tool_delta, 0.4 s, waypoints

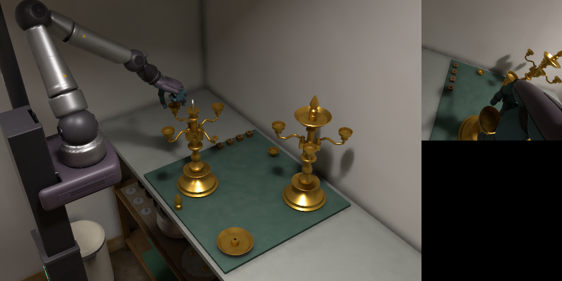R -161 931 1515, 4 100 5, 99 -5 13, 34, tips 15 13 124, 15 80 126, 6 44 74, -10 41 66, -21 39 59. Base. Camera 1258, -2 59 81, 100 3 0

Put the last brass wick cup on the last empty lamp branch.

R500500453500500500499t501499500i500501500m500500500r500500500l500500501 B500500500
